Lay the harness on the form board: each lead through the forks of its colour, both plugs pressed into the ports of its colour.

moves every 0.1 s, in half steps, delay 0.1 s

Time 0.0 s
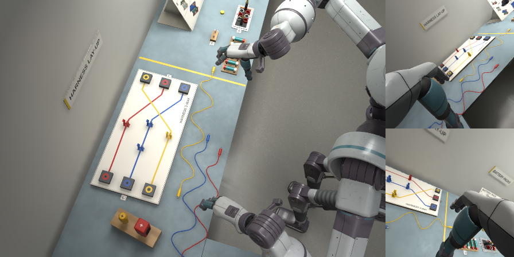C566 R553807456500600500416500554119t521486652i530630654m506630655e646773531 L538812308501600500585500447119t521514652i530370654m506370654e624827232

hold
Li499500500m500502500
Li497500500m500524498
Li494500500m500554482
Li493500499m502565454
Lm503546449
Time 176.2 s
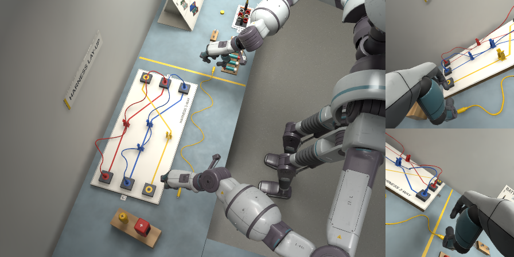C566 R537853493493600506404492525014t524534633i526582635m509554593e640802573 L497853345489599497598510484013t524466634i526418635m509446593e605764263

L509502500
R501500502501498497500
L500500500
hold
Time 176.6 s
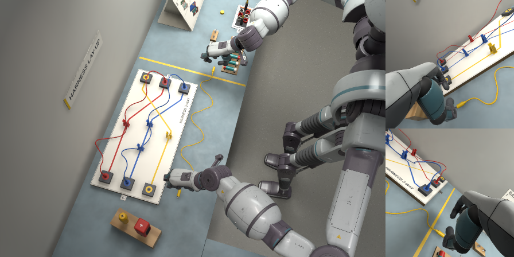C566 R538854495496599511402494520014t524534633i526582635m509554593e640801574 L500853344492599491597506478013t525466634i526418635m509446593e605763263

hold
R498516501 L501516502
R496532502 L499534503500502500500
R496556500 L501560506
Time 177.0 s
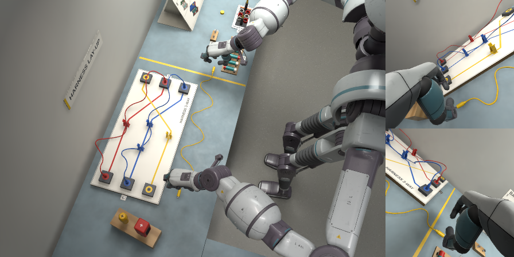C566 R538854495496599511402494520014t524534633i526582635m509554593e640801573 L499854344492599492597506478013t524466634i526418635m509446593e605764263

R492568502e504524487 L497570508498504501500
R494572501e504524487 L499574507500504500500
R496562502501502502500e503520489 L498562505500504500500
R498544501 L499546503
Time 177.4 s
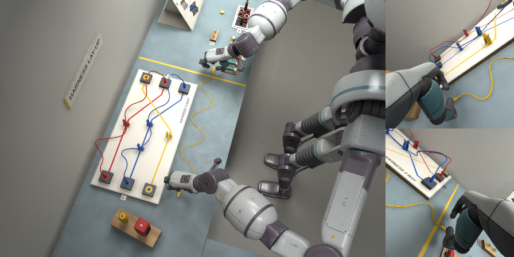C566 R537867495497599511402495520014t524534633i526582635m509554593e641805571 L500868346492599491597505475013t525466634i526418635m509446593e606776266

R500532500 L501534502
R500524500 L502524499
R500516500 L503516501
hold
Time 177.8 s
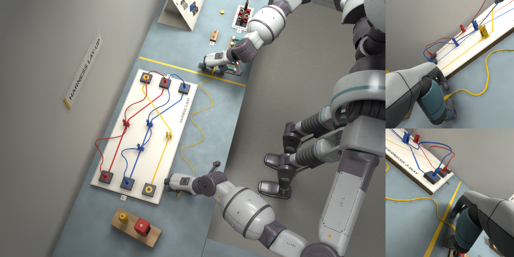C566 R536874495496599512402494521014t524534633i526582635m509554593e642808570 L499875346492599492597505475013t525466634i526418635m509446593e606782268

R500506500 L500506500
Rt500500501
hold
Ri500498500m500500499
Rt501503500i501496499m500500497 Lt500498500i500504500
Rt501505499i501494498m500499496 Lt500496500i500505500
